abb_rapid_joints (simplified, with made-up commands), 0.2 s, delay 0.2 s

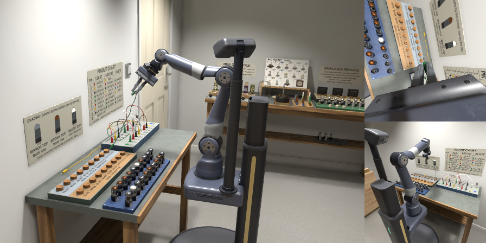R joints 2 -4 76 19 74 79, 458 57 395, 56 30 -78, 80 6 60, 10. Torso joints 378. Base. Camera -168 1675 767, 21 -93 -29, -97 -23 3
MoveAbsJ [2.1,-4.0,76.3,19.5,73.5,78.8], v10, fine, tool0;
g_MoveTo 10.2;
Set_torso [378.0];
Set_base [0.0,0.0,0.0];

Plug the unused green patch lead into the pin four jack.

MoveAbsJ [19.8,-9.7,80.3,23.3,81.8,59.7], v400, fine, tool0;
g_MoveTo 0.0;
